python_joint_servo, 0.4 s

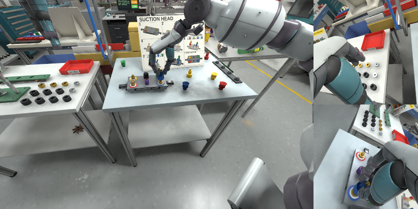R joints 125 85 -76 118 105 -65 -15, 618 -376 102, 0 -1 -100, 68 73 -1, 10, tips 22 42 153, 34 72 154, 9 71 155. L joints 139 24 -74 99 69 -98 70, 768 -45 265, 0 0 -100, -100 0 0, 119, tips 22 14 152, 30 -130 154, 6 -130 154. Torso joints 281. Base. Camera 241 -50 372, 55 -44 -71, -62 -78 0
right.servo_j([2.185, 1.483, -1.334, 2.061, 1.826, -1.142, -0.254])
right.gripper.move(0.010)
right.move_thumb(0.022, 0.042, 0.153)
right.move_index(0.034, 0.072, 0.154)
right.move_middle(0.009, 0.071, 0.155)
left.servo_j([2.422, 0.423, -1.292, 1.721, 1.200, -1.715, 1.217])
left.gripper.move(0.119)
left.move_thumb(0.022, 0.014, 0.152)
left.move_index(0.030, -0.130, 0.154)
left.move_middle(0.006, -0.130, 0.154)
torso.move(0.281)
base.move(0.000, 0.000, 0.000)

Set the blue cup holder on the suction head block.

right.servo_j([2.160, 1.487, -1.343, 2.065, 1.812, -1.114, -0.263])
right.gripper.move(0.000)
right.move_thumb(0.022, 0.053, 0.150)
right.move_index(0.033, 0.067, 0.152)
right.move_middle(0.008, 0.064, 0.152)
